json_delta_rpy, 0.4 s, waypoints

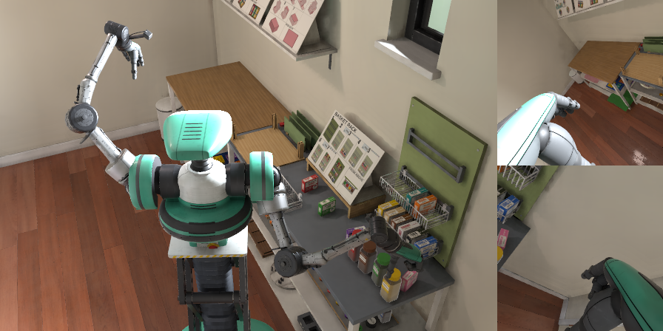R -272 -654 374, -17 -6 -98, 19 -98 2, 67, tips 15 -10 124, 15 100 126, 6 43 74, -10 40 66, -22 39 60. L 392 268 793, 0 0 -100, -100 0 0, 96, tips 15 12 123, 21 -106 124, 4 -106 125, -13 -107 122, -28 -104 102. Base. Camera -1250 -210 1543, 80 3 -60, 1 -100 -4

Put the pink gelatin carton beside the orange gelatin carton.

{"right": {"position": {"x": 135.5, "y": -72.4, "z": -64.1}, "rotation": {"roll": 1.5, "pitch": -4.9, "yaw": 15.0}, "thumb": {"thumb_x": 0.1, "thumb_y": -0.5, "thumb_z": -0.6}, "index": {"index_x": 0.0, "index_y": 4.1, "index_z": -1.5}, "middle": {"middle_x": 0.0, "middle_y": 0.0, "middle_z": 0.1}, "ring": {"ring_x": -0.1, "ring_y": 0.1, "ring_z": -0.8}, "little": {"little_x": 0.2, "little_y": 0.0, "little_z": 0.1}}, "left": {"position": {"x": 1.2, "y": 0.0, "z": -0.3}}, "base": {"forward": 0.2, "left": -0.1, "turn_left": 0.0}}
